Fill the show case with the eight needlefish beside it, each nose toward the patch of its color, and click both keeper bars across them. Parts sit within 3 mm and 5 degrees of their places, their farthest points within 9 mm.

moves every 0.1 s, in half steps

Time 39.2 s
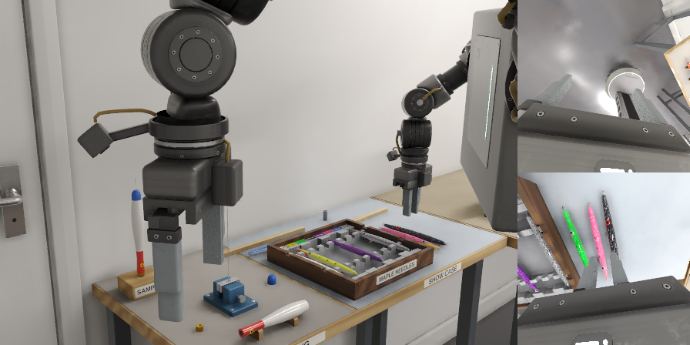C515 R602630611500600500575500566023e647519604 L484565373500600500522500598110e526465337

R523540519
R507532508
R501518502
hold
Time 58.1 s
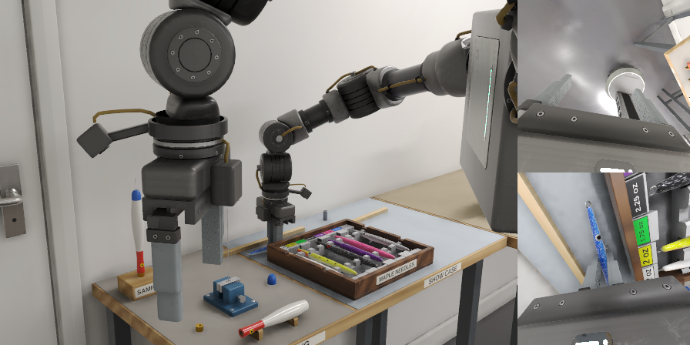C515 R509646591499600500555500416013e562546594 L484565373500600500522500598110e526465337

hold
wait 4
R500492500
R500482500
R503458501
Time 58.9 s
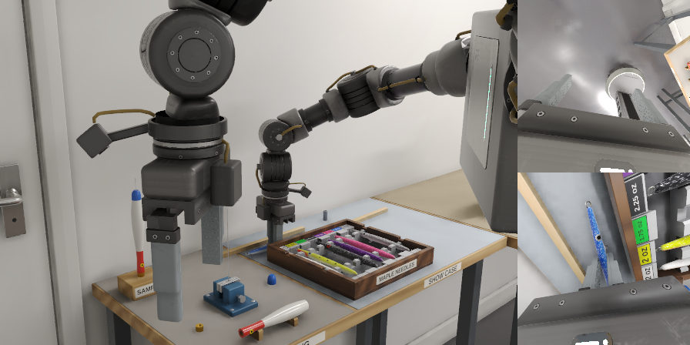C515 R509645591500600500555501417013e562545595 L483565373500600500522500598110e526465337

R504428500500498500500
R513412499500490500500
R528418497500476500500
R557444494499456498500
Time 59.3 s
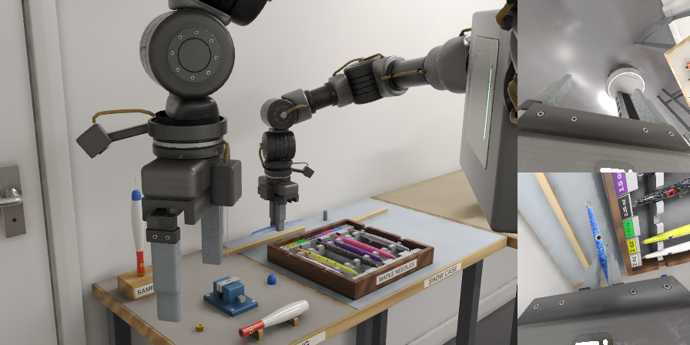C515 R512630591499600501561501421013e567537599 L484565373500600500522500598110e526465337

R581472492499434498500e567468535
R601494490499414498500
R611500488500402500500
R617502487499396498500
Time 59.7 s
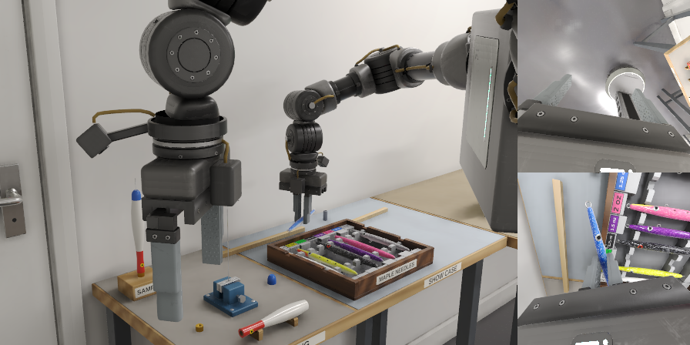C515 R526627590499600500589501454013e582533606 L483565373500600500522500598110e526465337

R617500487499392498500
R619500486499392498500
R622500487498392501500
R623502488500404500500
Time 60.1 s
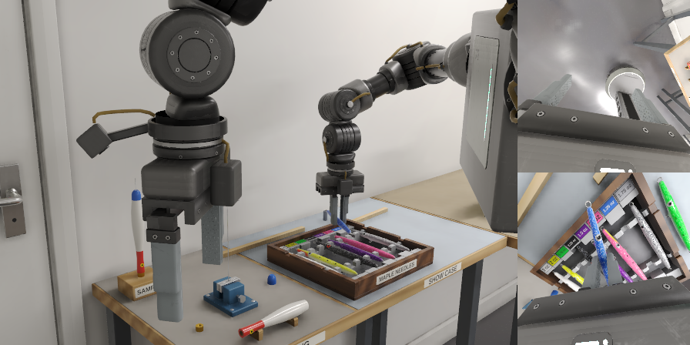C515 R552627587500600500595500531013e601530610 L483565373500600500522500598110e526465337

R612508490500426500500
R583516491500454500500
R552530493499476498500
R524532498499490498500
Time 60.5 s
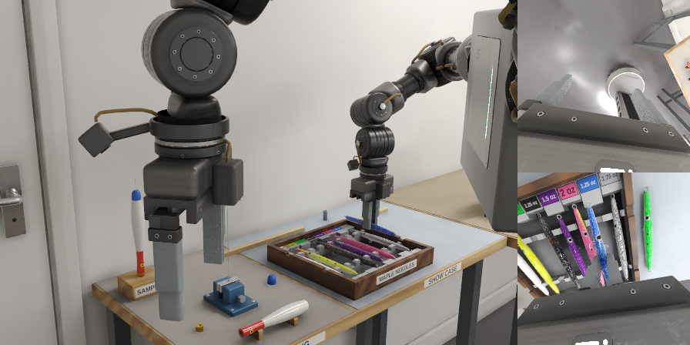C515 R570630585500600500577500564013e615529611 L484565373500600500522500598110e526465337

R507526500
R500514500
R500508500
hold
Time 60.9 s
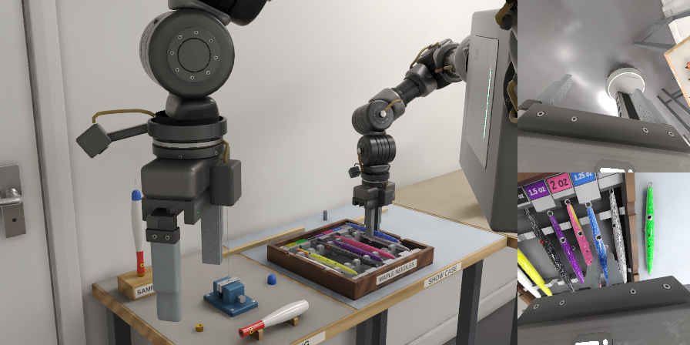C515 R570634585500600500576500565013e614530611 L484565373500600500522500598110e526465337

R500502500
hold
hold
hold
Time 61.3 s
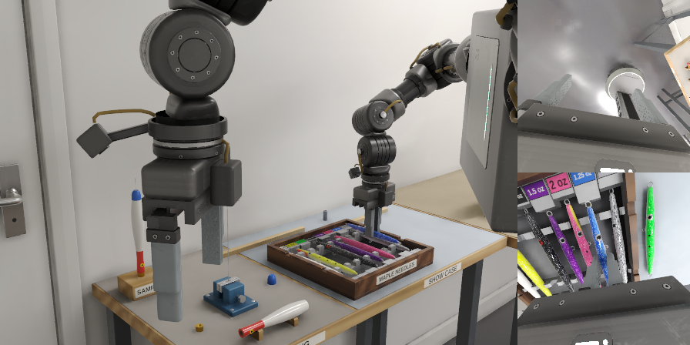C515 R570634585500600500576500565013e614530611 L483565373500600500522500598110e526465337

R500512500500498500500
R500524500
R500530500
R500526500
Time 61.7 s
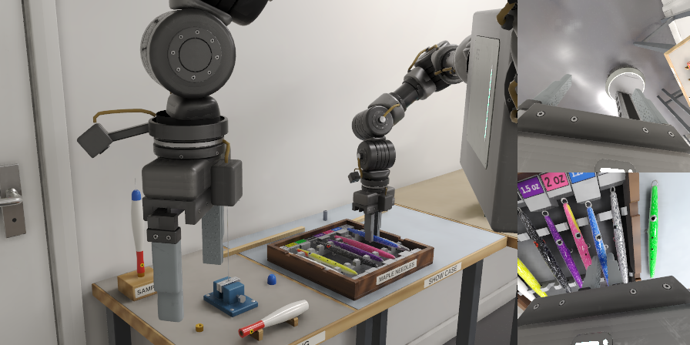C515 R570638585500600500576500566013e613531611 L484565373500600500522500598110e526465337

R500518500501500502500
R500514500501500502511
hold
hold
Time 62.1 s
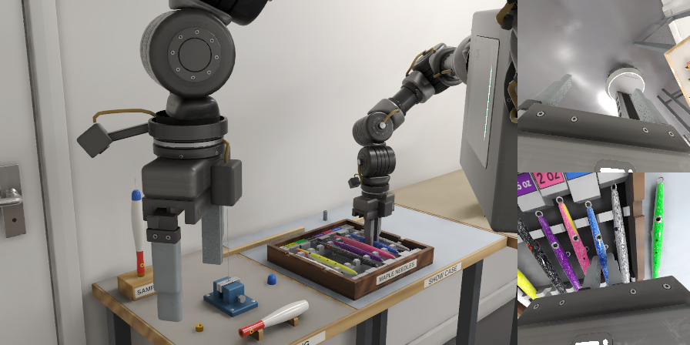C515 R570641585500600500576500565017e612533610 L484565373500600500522500598110e526465337

hold
hold
hold
R500498500
R500488500
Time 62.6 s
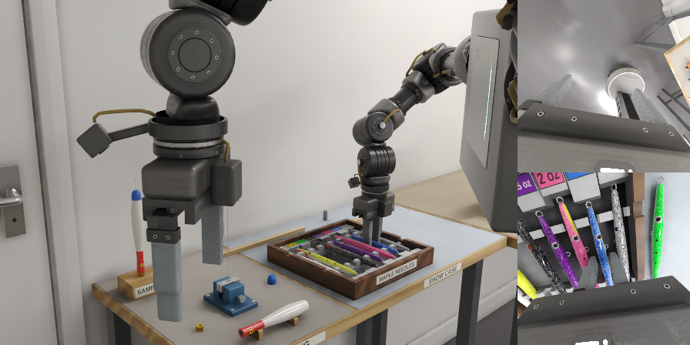C515 R570641585500600500576500566024e612533610 L484565373500600500522500598110e526465337

R500474500
R503448501
R507430505
R522436517
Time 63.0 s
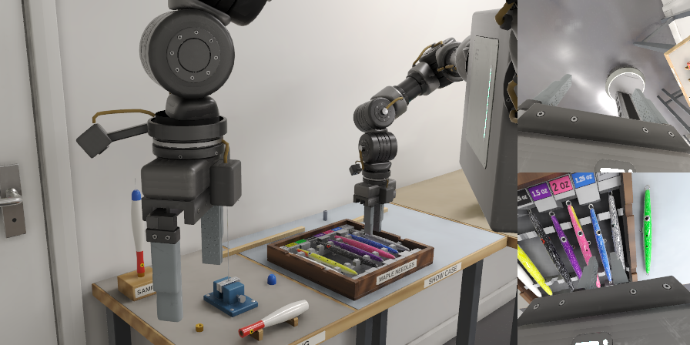C515 R571630586499600500576501566024e616529611 L483565373500600500522500598110e526465337

R542460531499498498500
R569482550499496498500
R584496564
R579512560500498500500e578478482 Le498500501
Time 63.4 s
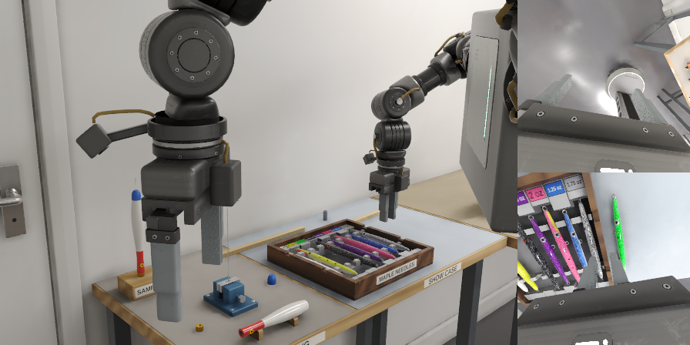C515 R584627596500600500574500567024e630523609 L484565373500600500522500598110e526465337

R559526545
R529538522
R512544509
R501534502
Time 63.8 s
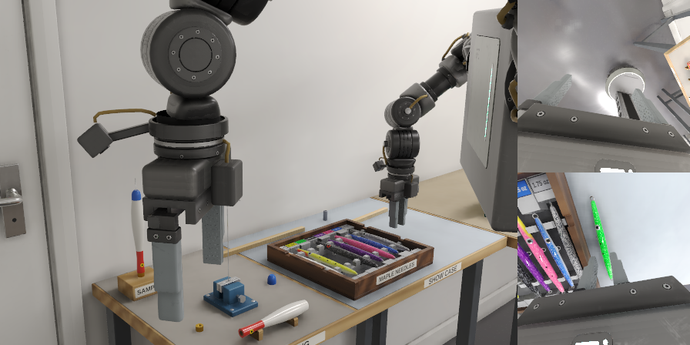C515 R589634600500600500574500567024e635522608 L484565373500600500522500598110e526465337

R500520500
hold
hold
hold
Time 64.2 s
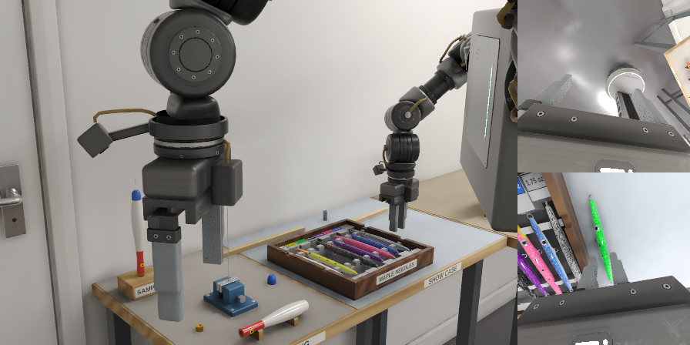C515 R590636600500600500574500567024e633523608 L484565373500600500522500598110e526465337

R498500501500498500500
hold
hold
hold
R500508500
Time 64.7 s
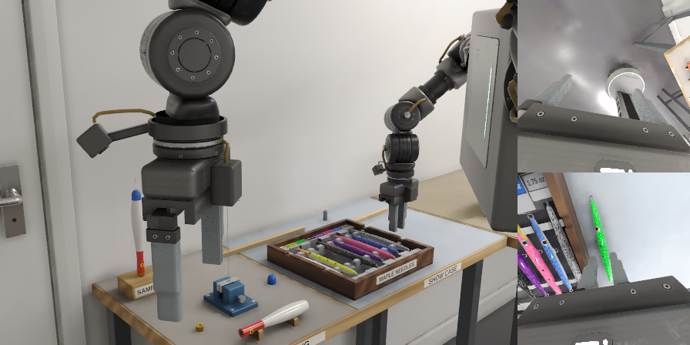C515 R590636600500600500573500568024e633523608 L484565373500600500522500598110e525465337

R499520503
R498534504
R499540503
R498536501
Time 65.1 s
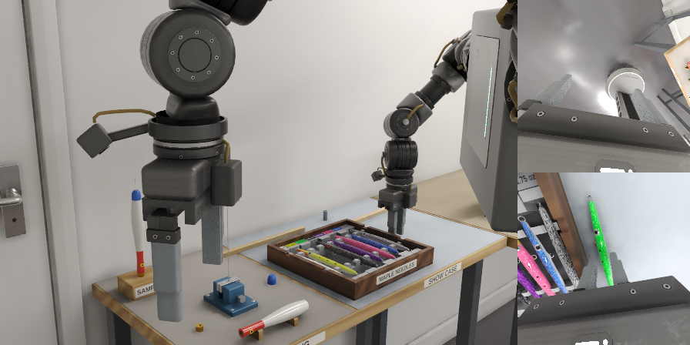C515 R589642601500600500573500568024e629525609 L484565373500600500522500598110e526465337

R500528500
R500518500
R502510499501502502476
R500504500
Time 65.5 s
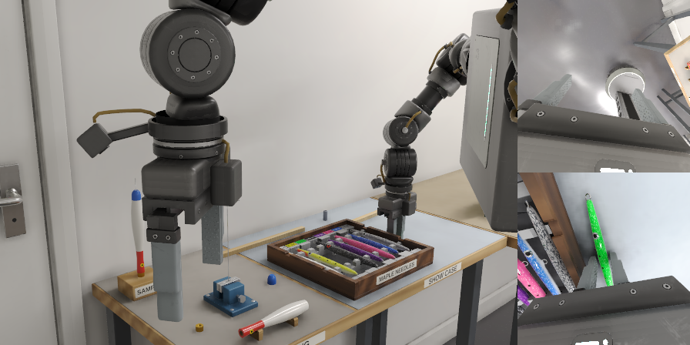C515 R589646601500600500574500568024e626527609 L484565373500600500522500598110e526465337

hold
R500500500
hold
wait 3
R500498500
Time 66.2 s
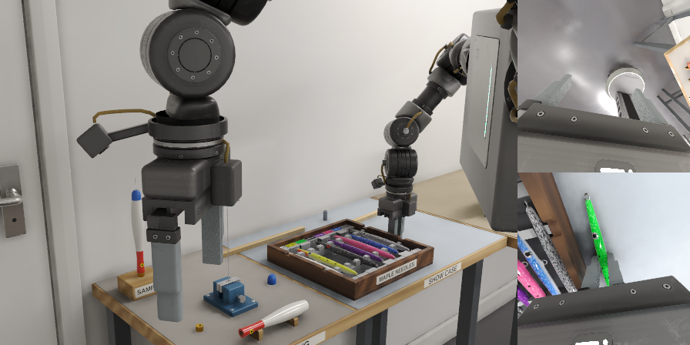C515 R589646601499600500574501567015e627527609 L484565373500600500522500598110e525465337

R500488500
R500470500
R499438498
R494414494
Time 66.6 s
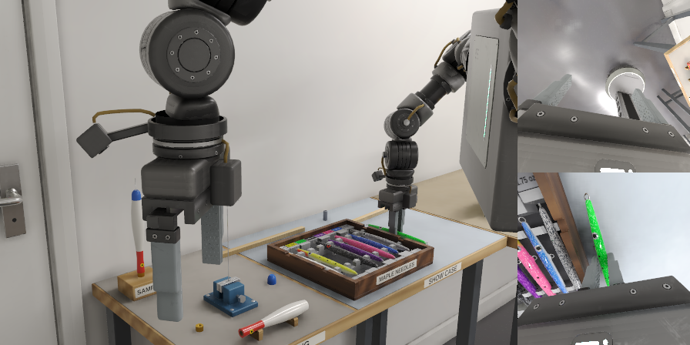C515 R589638601499600500574501567015e630525609 L483565373500600500522500598110e526465337

R481412483
R466434469
R437464449
R413486430499502498500
